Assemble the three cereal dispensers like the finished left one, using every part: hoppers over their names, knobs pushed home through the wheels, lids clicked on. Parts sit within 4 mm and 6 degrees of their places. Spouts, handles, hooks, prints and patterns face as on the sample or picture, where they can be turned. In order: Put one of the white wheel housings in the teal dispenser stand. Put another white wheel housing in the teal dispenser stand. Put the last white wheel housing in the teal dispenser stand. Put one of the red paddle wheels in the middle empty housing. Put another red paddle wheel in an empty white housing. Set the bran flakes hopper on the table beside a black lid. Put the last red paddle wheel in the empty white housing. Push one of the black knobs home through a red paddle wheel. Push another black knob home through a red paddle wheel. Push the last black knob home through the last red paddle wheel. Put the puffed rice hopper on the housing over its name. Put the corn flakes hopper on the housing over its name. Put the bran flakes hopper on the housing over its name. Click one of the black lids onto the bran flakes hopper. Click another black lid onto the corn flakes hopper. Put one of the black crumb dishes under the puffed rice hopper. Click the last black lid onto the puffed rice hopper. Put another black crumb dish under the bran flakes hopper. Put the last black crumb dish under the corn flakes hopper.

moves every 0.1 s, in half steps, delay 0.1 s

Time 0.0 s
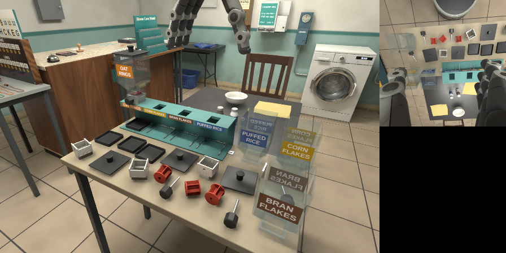C529 R511516385500600500418500558152t500408676i530590678m500590678r470590678e436412331

hold
B502500496
B506500485
B511500471
R504502500 B516499457
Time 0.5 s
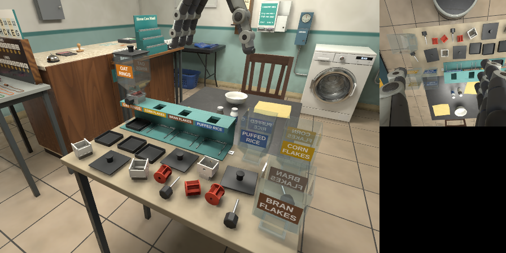C529 R515516383500600500420500560152t500408676i530590678m500590678r470590678e437412332

R506500498 B521499446
B524499438
B526498432
B528498428
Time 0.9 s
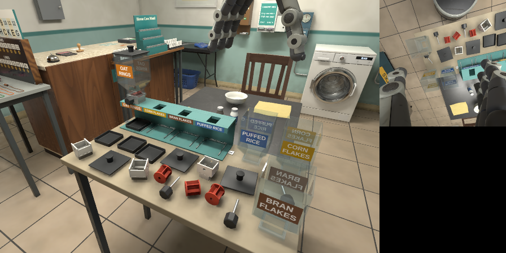C529 R539516368500600500432500573152t500408676i530590678m500590678r470590678e451412331

R501500497 B528498430
B526498434
B523499440
B520499449
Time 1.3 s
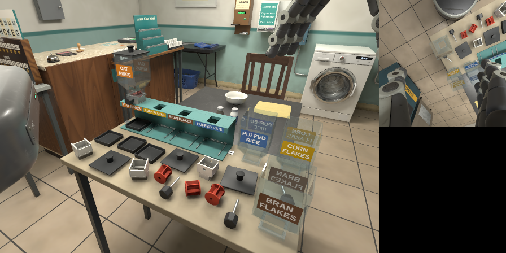C529 R563516344500600500449500586152t500408676i530590678m500590678r470590678e470412327

R498500501 B516499459
R499500503 B511499472
B505500487
R495498504
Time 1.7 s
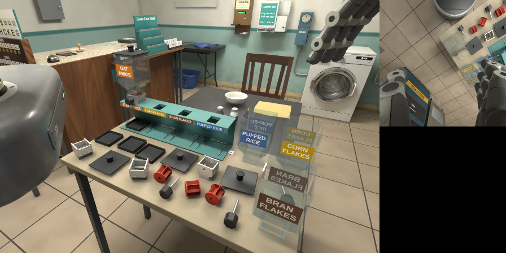C529 R573516331500600500459500591152t500408676i530590678m500590678r470590678e480412323

hold
hold
hold
R500502500
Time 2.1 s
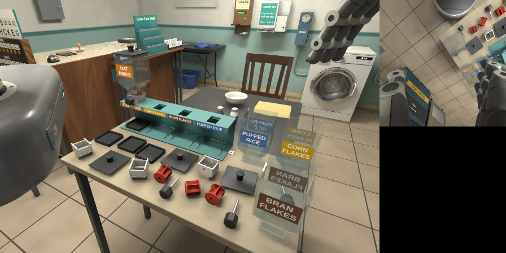C529 R573516331500600500459500591152t500408676i530590678m500590678r470590678e480412323

R498508501e500508500
R500520500e500522500
R502534499e500536500
R500544500e500542500
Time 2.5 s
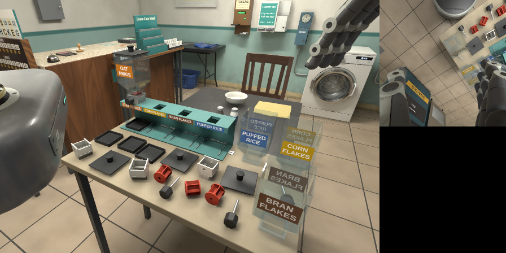C529 R573519331500600500459500591152t500408676i530590678m500590678r470590678e481415323

R500552500e503544501
R500550500e503542501
R500542500e500540500
R500538500e499540498
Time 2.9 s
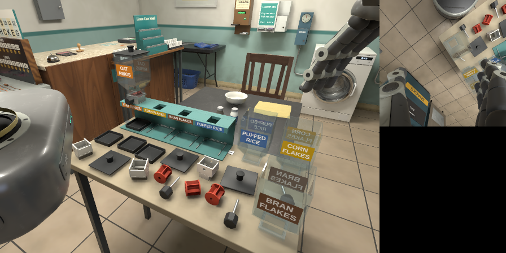C529 R573530331500600500459500591152t500408676i530590678m500590678r470590678e481424323

R500538500e499540498
R500540500e500540500
R500540500e498540501
R500540500e498540501
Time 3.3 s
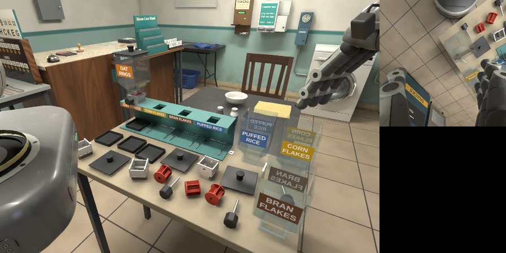C529 R573539331500600500459500591152t500408676i530590678m500590678r470590678e481433323

R500538500e498540501
R500538500e500540500
R500540500e499540498
R499536498e497540499
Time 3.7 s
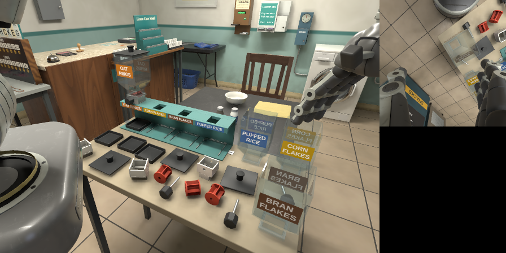C529 R573548331500600500459500591152t500408676i530590678m500590678r470590678e481442323

R499528498e496538500
R500516500e497524499
hold
R500500500
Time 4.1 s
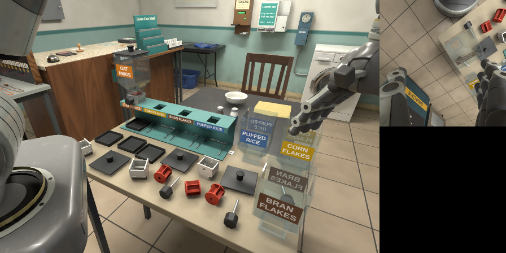C529 R573553331500600500459500591152t500408676i530590678m500590678r470590678e480450323

hold
hold
hold
R491496508500506500500t500507500i500493500m500493500r500493500
R479494518500514500500t500512500i500488500m500488500r500488500
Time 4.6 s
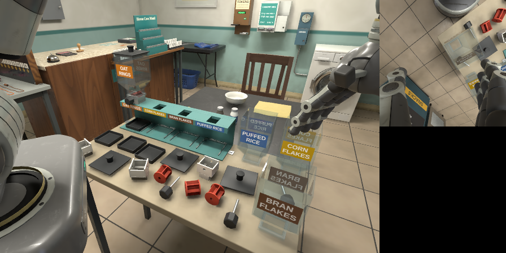C529 R573553331500600500460500592152t500408676i530590678m500590678r470590678e480450323

R463502531500518500500i500489500m500489500r500489500
R453516542500520500500t500509499i500490499m500490499r500490499
R451524547500522500500t500507499i500490499m500490499r500490499
R450528546500520500500t500507500i500489500m500489500r500489500
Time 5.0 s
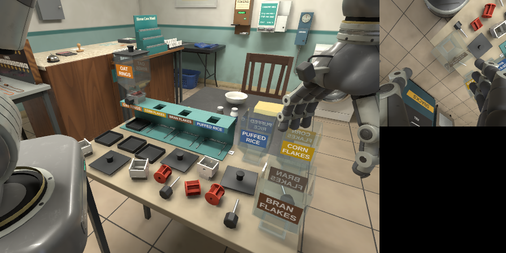C529 R564555339500600500473500596131t500421676i530575678m500575678r470575678e475447324

R452528545500520500500t500507500i500488500m500488500r500488500
R450528546501520502500t500507500i500488500m500488500r500487500
R450528546501518502500t500508500i500488500m500488500r500488500
R452528545500518500500t500508499i500488500m500488500r500488500
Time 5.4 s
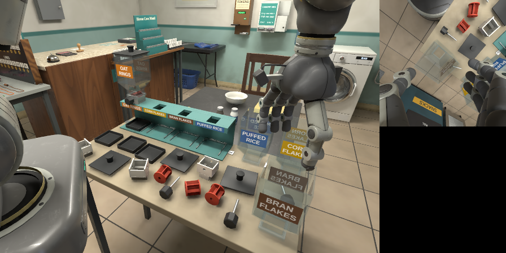C529 R553561349500600500489500599108t500429676i530561678m500561678r470560678e470445327

R451528543500520500500t500509499i500488500m500488500r500488500
R450528546500520500500t500510500i500489500m500489500r500489500
R450530546500518500500t500511500i500495500m500495500r500495500
R452530545501518502500t500511500i500496500m500496500r500496500
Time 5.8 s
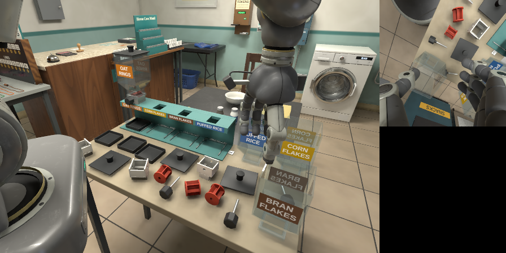C529 R542567359500600500504500600085t500438676i530547678m500547678r470547678e465445330

R452528545501520502500t500511500r500498500e481502521
R452528545502520499500t500510500e479502522
R450528546500518500500t500506500i500495500m500495500r500495500
R451528543500518500500t500502500i500499500m500499500r500499500
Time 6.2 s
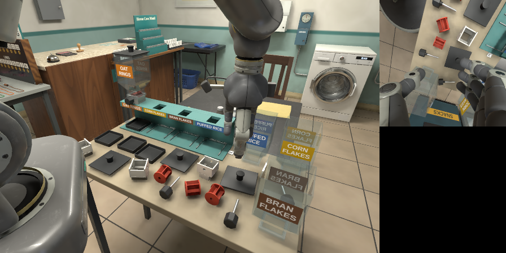C529 R532574370500600500519500598071t500450676i530545678m500545678r470545678e461445334

R454530544500518500500t500506500i500497500m500497500r500497500
R454532544500520500500t500502500i500502500m500502500r500502500
R459538546502520499500
R465542545502518499500
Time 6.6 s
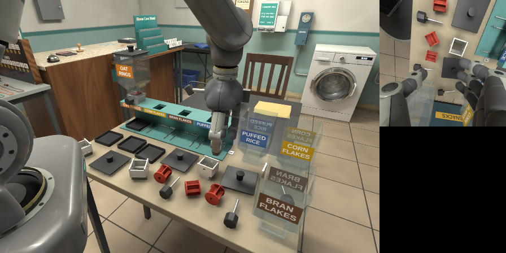C529 R521581380500600499534500594066t500454676i530543678m500543678r470543678e459446340

R473548544501518502500
R479554542501518502500
R491558539502516499500
R498558536502514499500
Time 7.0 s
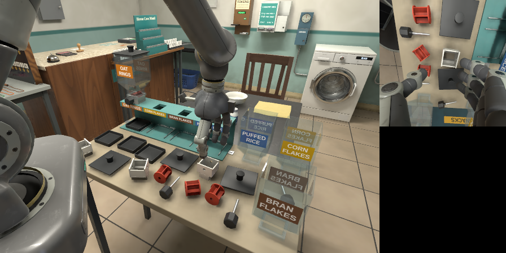C529 R516593390500600500547501588067t500454676i530544678m500544678r470544678e459451349

R503550527500512500500
R506540519502508499500
R504522509502504499500e503514518
hold
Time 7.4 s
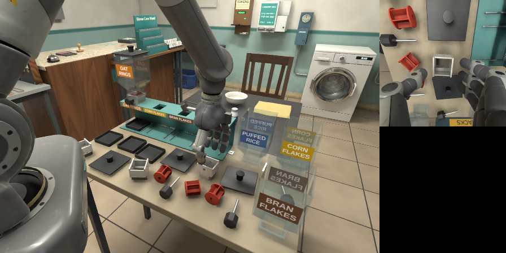C529 R517603395500600500554500584067t500454676i530544678m500544678r470544678e463459358

hold
hold
hold
hold
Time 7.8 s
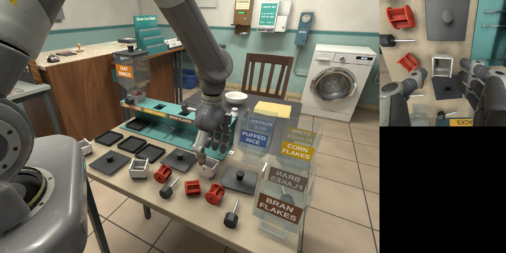C529 R517603395500600500554500584067t500454676i530544678m500544678r470544678e463459359

R500512500
R499526498
R499534498
R499538498
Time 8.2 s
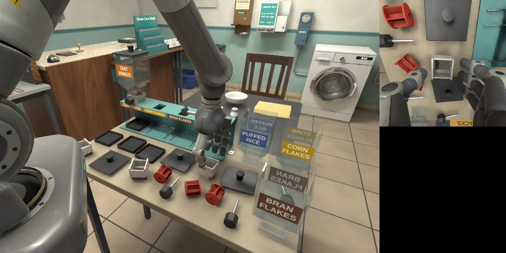C529 R517607395500600500554500584067t500454676i530544678m500544678r470544678e464461360

R500534500
R500528500
R500514500
hold
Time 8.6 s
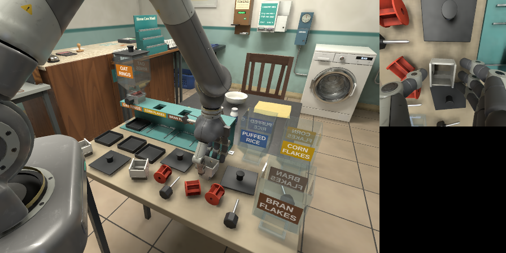C529 R517614395500600500554500584067t500454676i530544678m500544678r470544678e467465363

hold
Rt500504500i500496500m500496500r500496500
Rt500511500i500488500m500488500r500489500
Rt500508499i500496500m500496500r500496500
Rt500502500i500498500m500498500r500498500
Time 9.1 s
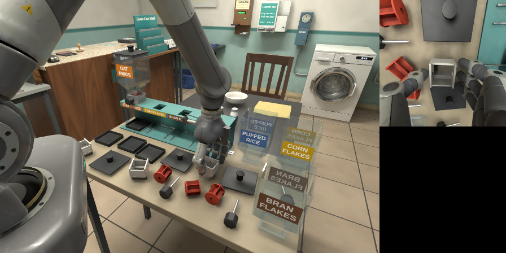C529 R517614395500600500554500584056t500459676i530538678m500538678r470538678e467465364

Rt500502500i500498500m500498500r500498500
Rt500513497i500492498m500491498r500492498
Rt500525493i500486497m500486497r500486497
Rt500502500i500499500m500499500r500499500
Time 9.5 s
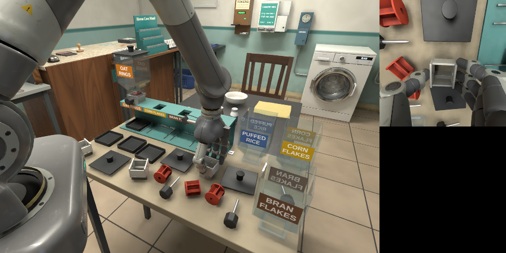C529 R517614395500600500554500584049t500463675i530536678m500536678r470536678e467465364

Rt500512497i500494499m500494499r500494499
Rt500522494i500488498m500488498r500488498
Rt500524492i500487497m500487497r500487497
Rt500523493m500487497
Rt500521494m500488497
Rt500519495i500489498m500489498r500489498
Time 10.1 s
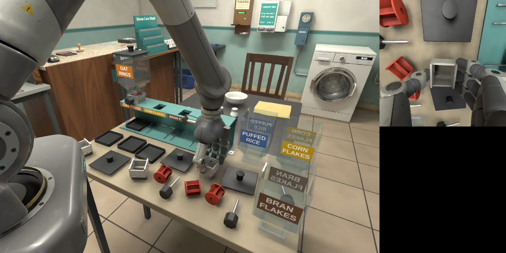C529 R517614395500600500554500584048t500464675i530535678m500535678r470536678e467465364

Rt500518495
R500498500t500517496i500490498m500490498r500490498
R500480500
R501458502
R498432512500498500500t500517496
R499412522500496500500
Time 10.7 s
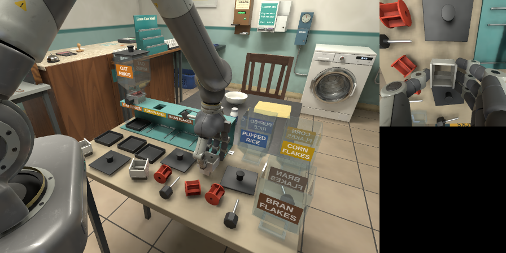C529 R517607395500600500554500584048t500464675i530535678m500535678r470535678e465462362

R498406540500496500500r500491498
R498408555
R499414568498498501500e472492501
R501422574498496501500e479502511
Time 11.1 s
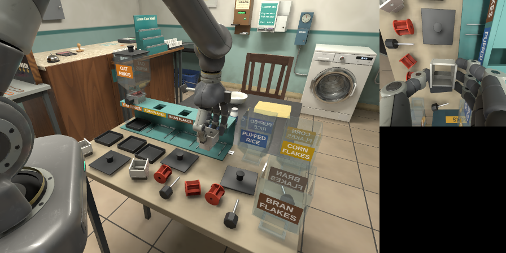C529 R516587405500600500552499585048t500464675i530535678m500535678r470535678e458455356

R506438580500496500500
R514454588500496500500
R524480590
R530502585500498500500
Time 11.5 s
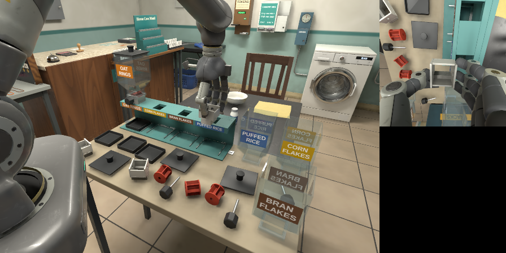C529 R519574424500600500549500587048t500464675i530535678m500535678r470535678e456458361

R528514566
R521516543
R511512521
hold
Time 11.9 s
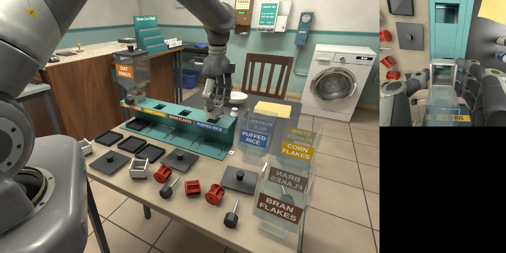C529 R524577437500600499549501587048t500464675i530535678m500535678r470535678e462469370

hold
hold
hold
hold
R499504498500498500500
